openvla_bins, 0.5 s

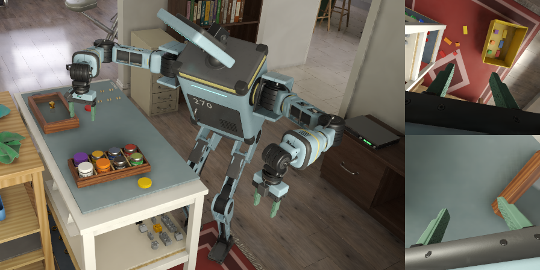R -519 -83 1858, -10 84 53, -98 -18 11, 85. L 210 244 1443, -9 84 54, 67 45 -59, 62. Base. Camera 1072, 9 -84 -53

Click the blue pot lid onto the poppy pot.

104 77 205 128 128 128 196 128 128 128 128 128 128 144 128 128 128
